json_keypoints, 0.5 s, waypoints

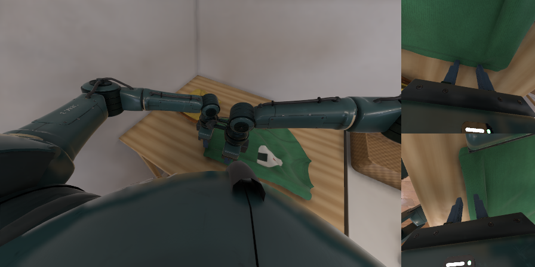R 356 -24 822, -1 0 -100, 100 -9 -1, 26. L 440 72 774, 0 0 -100, -100 8 0, 39. Base. Head 14 53. Camera 101 18 1277, 59 15 -79, 25 -97 0
{"right": {"points": [357.1, -24.5, 942.3, 332.9, -22.2, 822.5, 379.0, -26.1, 822.1]}, "left": {"points": [439.7, 72.8, 893.6, 410.5, 74.8, 773.5, 469.2, 69.9, 773.6]}, "base": [0.0, 0.0, 0.000], "head": [0.248, 0.919]}

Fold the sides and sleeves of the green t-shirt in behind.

{"right": {"points": [358.1, -25.1, 942.1, 333.2, -22.2, 822.5, 379.3, -26.1, 821.8]}, "left": {"points": [441.1, 73.1, 890.6, 414.1, 74.4, 770.9, 465.4, 70.4, 770.3]}, "base": [0.1, 0.1, 0.000], "head": [0.250, 0.914]}
